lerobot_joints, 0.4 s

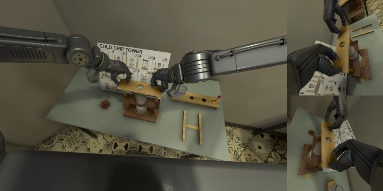R joints 113 41 -120 134 57 -45 64, 403 -45 282, 0 0 -100, 70 71 -1, 20, tips 12 23 104, 20 56 105, 5 56 105, -8 34 48, -18 35 43. L joints 117 53 -127 126 91 -32 5, 429 110 283, 0 0 -100, -45 90 1, 20, tips 14 -23 104, 20 -56 105, 5 -56 105, -8 -35 48, -18 -34 44. Torso joints 766. Base. Head 3 59. Camera 122 3 681, 52 3 -85, 5 -100 0
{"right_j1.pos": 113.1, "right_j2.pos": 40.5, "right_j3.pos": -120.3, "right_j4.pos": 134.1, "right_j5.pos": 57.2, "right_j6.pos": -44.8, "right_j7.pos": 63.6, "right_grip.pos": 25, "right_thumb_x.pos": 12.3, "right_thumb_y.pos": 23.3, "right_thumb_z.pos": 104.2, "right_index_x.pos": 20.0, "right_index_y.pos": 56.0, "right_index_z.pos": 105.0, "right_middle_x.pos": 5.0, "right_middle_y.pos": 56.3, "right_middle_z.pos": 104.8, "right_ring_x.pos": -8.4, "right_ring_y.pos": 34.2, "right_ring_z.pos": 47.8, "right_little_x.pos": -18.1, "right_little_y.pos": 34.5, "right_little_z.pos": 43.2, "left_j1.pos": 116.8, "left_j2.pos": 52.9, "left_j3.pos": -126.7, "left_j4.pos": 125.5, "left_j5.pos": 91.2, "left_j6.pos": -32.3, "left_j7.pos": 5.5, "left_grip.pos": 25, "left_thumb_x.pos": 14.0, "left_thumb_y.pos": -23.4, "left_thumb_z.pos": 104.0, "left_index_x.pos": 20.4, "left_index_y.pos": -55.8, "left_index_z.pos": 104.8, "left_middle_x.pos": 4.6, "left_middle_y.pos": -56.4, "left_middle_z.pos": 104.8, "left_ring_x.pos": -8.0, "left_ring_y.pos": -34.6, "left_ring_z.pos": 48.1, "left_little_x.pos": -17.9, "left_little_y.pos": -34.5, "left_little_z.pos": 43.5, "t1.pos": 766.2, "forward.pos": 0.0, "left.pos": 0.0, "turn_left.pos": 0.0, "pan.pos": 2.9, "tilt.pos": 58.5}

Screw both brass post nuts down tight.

{"right_j1.pos": 114.0, "right_j2.pos": 24.5, "right_j3.pos": -117.6, "right_j4.pos": 135.2, "right_j5.pos": 58.0, "right_j6.pos": -77.1, "right_j7.pos": 118.3, "right_grip.pos": 7, "right_thumb_x.pos": 15.4, "right_thumb_y.pos": 40.1, "right_thumb_z.pos": 99.2, "right_index_x.pos": 19.0, "right_index_y.pos": 47.9, "right_index_z.pos": 103.0, "right_middle_x.pos": 4.9, "right_middle_y.pos": 47.5, "right_middle_z.pos": 101.9, "right_ring_x.pos": -8.3, "right_ring_y.pos": 35.4, "right_ring_z.pos": 46.7, "right_little_x.pos": -17.6, "right_little_y.pos": 34.0, "right_little_z.pos": 43.4, "left_j1.pos": 101.8, "left_j2.pos": 47.7, "left_j3.pos": -109.7, "left_j4.pos": 106.6, "left_j5.pos": 129.0, "left_j6.pos": -58.6, "left_j7.pos": -66.7, "left_grip.pos": 7, "left_thumb_x.pos": 11.3, "left_thumb_y.pos": -39.3, "left_thumb_z.pos": 99.0, "left_index_x.pos": 19.3, "left_index_y.pos": -49.0, "left_index_z.pos": 102.8, "left_middle_x.pos": 4.6, "left_middle_y.pos": -48.2, "left_middle_z.pos": 102.4, "left_ring_x.pos": -8.9, "left_ring_y.pos": -35.4, "left_ring_z.pos": 47.3, "left_little_x.pos": -17.9, "left_little_y.pos": -35.2, "left_little_z.pos": 42.7, "t1.pos": 765.8, "forward.pos": 0.0, "left.pos": 0.1, "turn_left.pos": 0.0, "pan.pos": 2.9, "tilt.pos": 58.4}
